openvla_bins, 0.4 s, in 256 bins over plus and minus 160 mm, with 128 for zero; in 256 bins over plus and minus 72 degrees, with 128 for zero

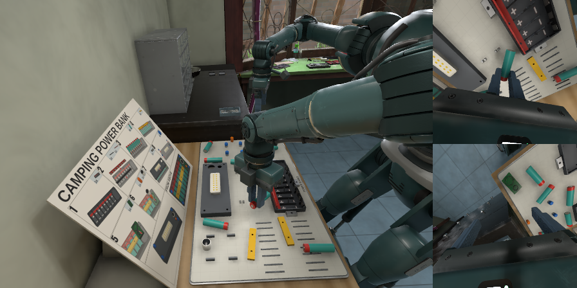R 172 -143 916, 6 85 52, -32 51 -80, 110. L 102 142 601, 5 85 52, 67 36 -66, 17. Base. Camera 499, -5 -85 -52

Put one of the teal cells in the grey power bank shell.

128 128 128 128 128 128 255 181 120 135 132 182 160 0 128 128 128
